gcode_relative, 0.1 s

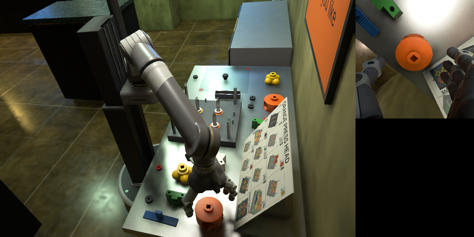R 423 -596 102, 0 0 -100, 78 62 0, 124, tips 0 -75 176, 30 73 178, 0 72 178, -30 73 178. Base. Camera 503 -1075 863, -21 75 -63, 98 16 -14

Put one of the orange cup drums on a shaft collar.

G91 G1 X-0.5 Y-0.5 Z-9.6 A0.0 B0.0 C2.0 S113.7
M100 (thumb) 0.0 5.9 -0.5
M100 (index) 0.0 -6.1 0.0
M100 (middle) 0.0 -6.0 0.0
M100 (ring) 0.0 -6.2 0.0
